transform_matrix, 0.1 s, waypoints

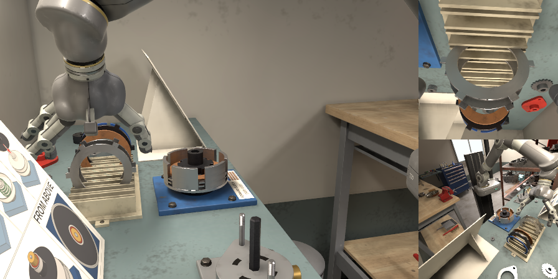R 737 16 121, 20 -46 -86, 93 37 1, 149, tips 0 -87 176, 30 125 157, 0 85 178, -30 124 157. Base. Camera 424 640 332, 16 -95 -29, -99 -16 -2
matrix: -0.310 0.930 0.197 0.737 0.806 0.367 -0.464 0.016 -0.504 0.015 -0.863 0.121; gripper: 0.149; thumb: 0.000 -0.087 0.176; index: 0.030 0.125 0.157; middle: 0.000 0.085 0.178; ring: -0.030 0.124 0.157
base: 0.000 0.000 0.000

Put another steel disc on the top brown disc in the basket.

matrix: -0.310 0.930 0.196 0.737 0.806 0.367 -0.464 0.016 -0.503 0.014 -0.864 0.100; gripper: 0.141; thumb: 0.000 -0.084 0.176; middle: 0.000 0.081 0.179
base: 0.001 0.000 0.001
